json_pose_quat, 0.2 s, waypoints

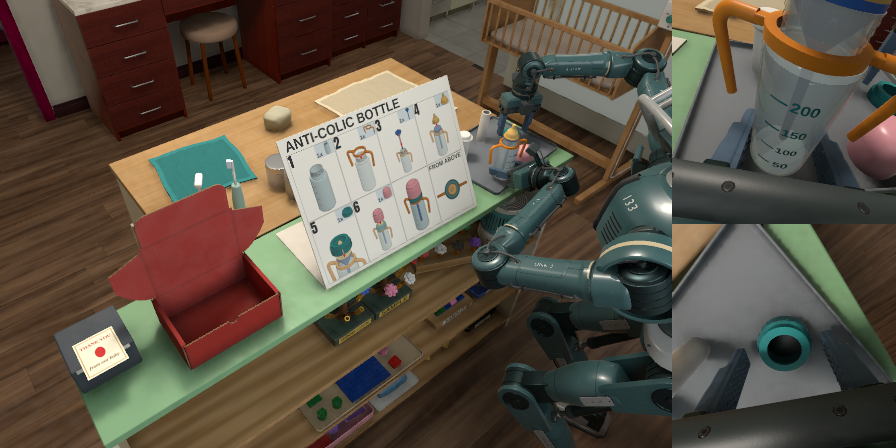R 467 -358 35, 1 0 -100, -71 -70 -1, 72. L 435 -166 28, 83 -41 -38, -44 -90 1, 52. Base. Camera 210 1079 928, 38 -62 -69, -85 -53 0
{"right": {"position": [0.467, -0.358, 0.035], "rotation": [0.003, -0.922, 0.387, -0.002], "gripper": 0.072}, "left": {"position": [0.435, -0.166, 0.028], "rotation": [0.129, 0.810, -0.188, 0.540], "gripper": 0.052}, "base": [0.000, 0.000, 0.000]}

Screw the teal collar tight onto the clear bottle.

{"right": {"position": [0.467, -0.358, 0.023], "rotation": [0.003, -0.922, 0.388, -0.002]}, "left": {"rotation": [0.129, 0.811, -0.187, 0.540], "gripper": 0.042}}
